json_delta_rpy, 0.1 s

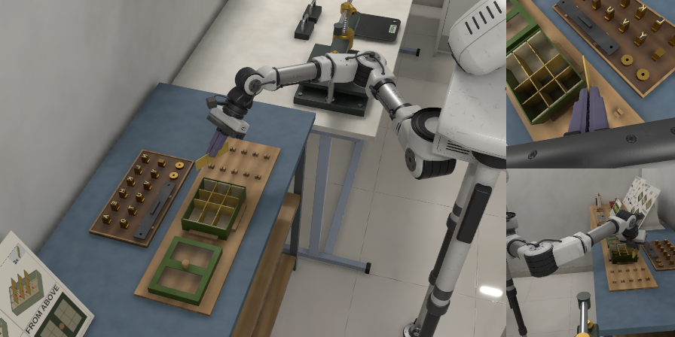R 810 93 112, 27 58 -77, 91 -42 1, 1. Camera 213 1261 1314, 27 -67 -70, -93 -38 0

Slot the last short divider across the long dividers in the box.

{"arm": {"position": {"x": -6.0, "y": 15.7, "z": -0.9}, "rotation": {"roll": -0.1, "pitch": 0.4, "yaw": -5.9}, "grip": 0.00}}
